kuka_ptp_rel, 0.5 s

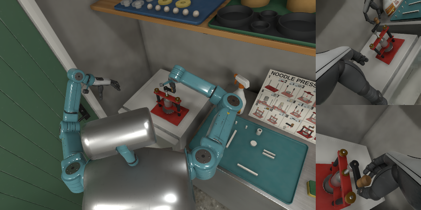R joints 91 39 -68 97 60 -84 49, 578 -176 218, 1 1 -100, 100 8 1, 35, tips 15 21 124, 25 72 126, 6 71 125. L joints 80 30 -31 81 78 -101 -21, 552 198 271, 0 0 -100, -50 86 0, 96, tips 15 12 123, 21 -106 124, 4 -106 125. Torso joints 340. Base. Camera -199 -162 986, 65 8 -76, -5 -99 -15

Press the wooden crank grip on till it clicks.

R: PTP_REL {A1 0.82, A2 -0.28, A3 0.40, A4 -0.45, A5 0.63, A6 -0.76, A7 -0.38}
R: GRIP(38.9)
R: SET_thumb({thumb_x 0.0, thumb_y 0.9, thumb_z 0.0})
R: SET_middle({middle_x 1.0, middle_y -0.5, middle_z 0.0})
